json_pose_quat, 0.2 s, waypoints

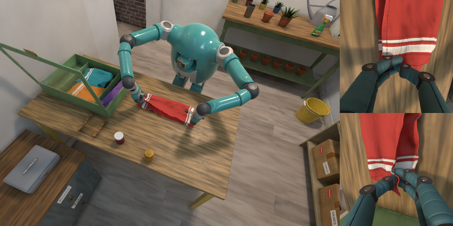R 525 -127 62, -36 9 -93, 92 21 -33, 0, tips 0 -3 145, 12 4 148, -12 3 147. L 465 256 62, -29 -18 -94, -94 -14 31, 0, tips 0 2 143, 12 3 143, -12 -2 146. Base. Camera 1137 373 1021, -53 -23 -81, -52 85 9
{"right": {"position": [0.525, -0.127, 0.062], "rotation": [0.168, -0.623, -0.760, 0.080], "gripper": 0.000, "thumb": [0.000, -0.003, 0.145], "index": [0.012, 0.004, 0.148], "middle": [-0.012, 0.003, 0.147]}, "left": {"position": [0.465, 0.256, 0.062], "rotation": [0.162, 0.752, -0.637, -0.054], "gripper": 0.000, "thumb": [0.000, 0.002, 0.143], "index": [0.012, 0.003, 0.143], "middle": [-0.012, -0.002, 0.146]}, "base": [0.000, 0.000, 0.000]}

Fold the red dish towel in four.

{"right": {"position": [0.537, -0.124, 0.034], "rotation": [0.167, -0.623, -0.760, 0.082], "thumb": [0.000, 0.018, 0.133], "index": [0.012, -0.014, 0.138], "middle": [-0.012, -0.015, 0.138]}, "left": {"position": [0.469, 0.256, 0.030], "rotation": [0.169, 0.750, -0.637, -0.061], "thumb": [0.000, -0.013, 0.134], "index": [0.012, 0.011, 0.138], "middle": [-0.012, 0.014, 0.138]}}
